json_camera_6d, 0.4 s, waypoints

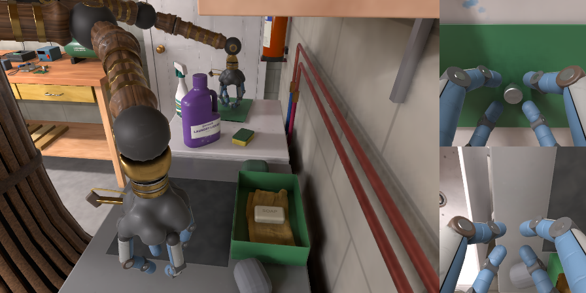R -113 221 554, 0 85 52, 78 -33 53, 34, tips 0 -26 179, 27 0 179, 0 27 179, -27 0 179. L 61 -230 1458, 0 85 52, -52 -44 73, 48, tips 0 34 179, 34 0 179, 0 -34 179, -34 0 179. Base. Camera 610, 0 -85 -52
{"right": {"position": [-0.113, 0.221, 0.554], "rotation": [-0.622, -0.408, 0.668, 0.783, -0.326, 0.530], "gripper": 0.034, "thumb": [0.000, -0.026, 0.179], "index": [0.027, 0.000, 0.179], "middle": [0.000, 0.027, 0.179], "ring": [-0.027, 0.000, 0.179]}, "left": {"position": [0.061, -0.230, 1.458], "rotation": [-0.855, 0.269, -0.443, -0.518, -0.445, 0.731], "gripper": 0.048, "thumb": [0.000, 0.034, 0.179], "index": [0.034, 0.000, 0.179], "middle": [0.000, -0.034, 0.179], "ring": [-0.034, 0.000, 0.179]}, "base": [0.000, 0.000, 0.000]}

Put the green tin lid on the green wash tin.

{"right": {"position": [-0.112, 0.221, 0.554], "rotation": [-0.625, -0.403, 0.669, 0.781, -0.332, 0.529], "gripper": 0.034, "thumb": [0.000, -0.027, 0.179], "index": [0.026, 0.000, 0.178], "middle": [0.000, 0.027, 0.179], "ring": [-0.027, 0.000, 0.179]}, "left": {"position": [0.062, -0.230, 1.458], "rotation": [-0.855, 0.270, -0.443, -0.518, -0.445, 0.730], "gripper": 0.034, "thumb": [0.000, 0.026, 0.179], "index": [0.026, 0.000, 0.179], "middle": [0.000, -0.026, 0.179], "ring": [-0.025, 0.000, 0.179]}, "base": [0.000, 0.000, 0.000]}
